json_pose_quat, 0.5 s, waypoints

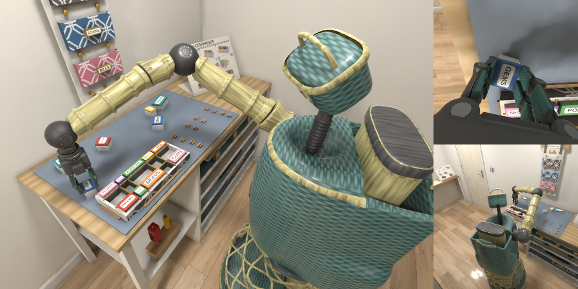R 795 145 63, 0 1 -100, -59 -81 0, 41. Base. Camera 195 574 768, 18 -73 -66, -96 -27 3
{"arm": {"position": [0.795, 0.145, 0.063], "rotation": [0.002, -0.951, 0.308, 0.003], "gripper": 0.041}, "base": [0.000, 0.000, 0.000]}

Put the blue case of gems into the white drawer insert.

{"arm": {"position": [0.793, 0.143, 0.116], "rotation": [0.001, -0.952, 0.305, 0.002], "gripper": 0.037}, "base": [0.000, 0.000, -0.001]}
